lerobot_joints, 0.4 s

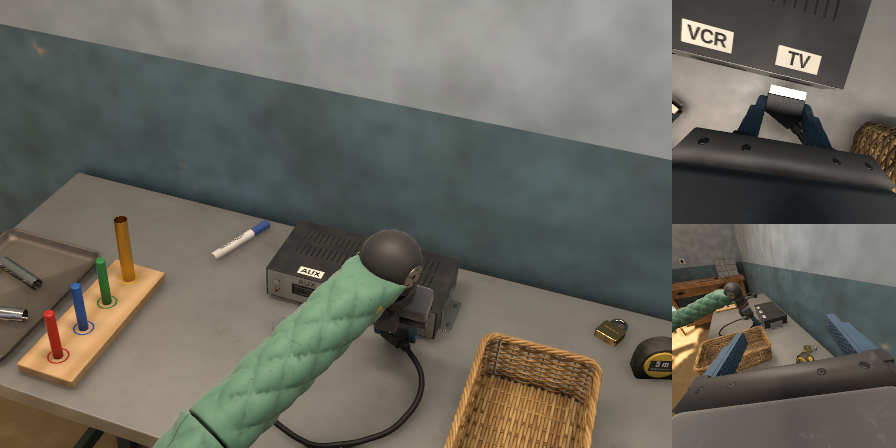R joints 57 42 -48 117 -96 31 -17, 770 -8 294, 39 92 -7, 91 -38 15, 110. L joints 36 60 -24 104 -120 91 24, 791 531 45, 35 0 -94, 0 -100 0, 47. Torso joints 554. Camera -183 301 976, 76 26 -59, 35 -94 3
{"right_j1.pos": 57.5, "right_j2.pos": 41.8, "right_j3.pos": -47.5, "right_j4.pos": 116.7, "right_j5.pos": -95.9, "right_j6.pos": 31.1, "right_j7.pos": -16.7, "right_grip.pos": 100, "left_j1.pos": 35.9, "left_j2.pos": 59.7, "left_j3.pos": -24.3, "left_j4.pos": 103.7, "left_j5.pos": -120.2, "left_j6.pos": 90.7, "left_j7.pos": 24.0, "left_grip.pos": 43, "t1.pos": 553.5}

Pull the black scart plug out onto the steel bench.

{"right_j1.pos": 57.4, "right_j2.pos": 41.7, "right_j3.pos": -47.5, "right_j4.pos": 116.5, "right_j5.pos": -95.7, "right_j6.pos": 31.2, "right_j7.pos": -17.0, "right_grip.pos": 100, "left_j1.pos": 35.2, "left_j2.pos": 60.2, "left_j3.pos": -24.0, "left_j4.pos": 104.3, "left_j5.pos": -119.6, "left_j6.pos": 90.6, "left_j7.pos": 24.2, "left_grip.pos": 34, "t1.pos": 553.6}
